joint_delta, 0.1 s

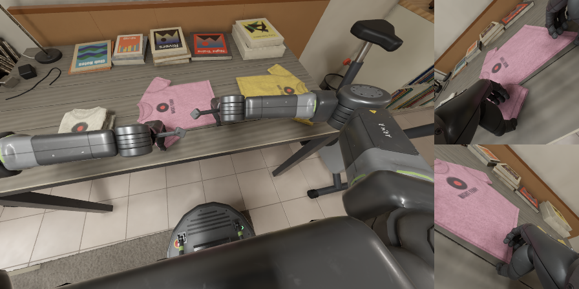R joints 84 38 -93 114 32 -76 84, 527 -109 757, 8 -1 -100, 100 1 8, 45, tips 15 17 124, 21 77 126, 4 77 125, -12 77 122, -28 79 109. L joints 89 41 -100 126 35 -82 94, 452 113 757, 0 0 -100, -100 -1 0, 45, tips 15 -17 124, 21 -77 125, 4 -77 125, -12 -77 122, -28 -79 109. Torso joints 180. Base. Head -12 52. Camera 146 -15 1248, 46 -13 -88, -20 -98 3

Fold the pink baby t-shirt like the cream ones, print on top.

R497499499498496502501499t500500500i500500500m500500500r500500500l500500500 L497499499497497503499499t500500500i500500499m500500500r500500500l500500500 B500500500
